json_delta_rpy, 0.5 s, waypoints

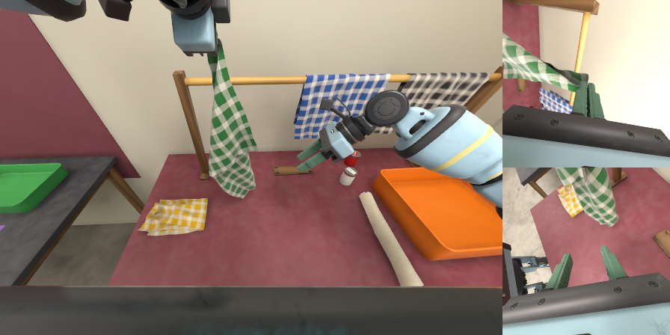R 460 -144 1111, 3 65 -76, 96 -23 -16, 50. L 505 75 1385, 88 0 -47, 47 0 88, 2. Base. Head 0 45. Camera 114 0 1431, 71 0 -70, 0 -100 0

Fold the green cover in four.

{"right": {"position": {"x": 47.8, "y": 47.8, "z": 31.3}, "rotation": {"roll": 13.7, "pitch": -9.3, "yaw": 7.5}}, "left": {"position": {"x": -0.3, "y": 0.3, "z": -0.2}, "rotation": {"roll": 0.0, "pitch": 0.1, "yaw": 0.0}, "grip": 0.00}, "base": {"forward": 0.0, "left": 0.5, "turn_left": 0.0}}
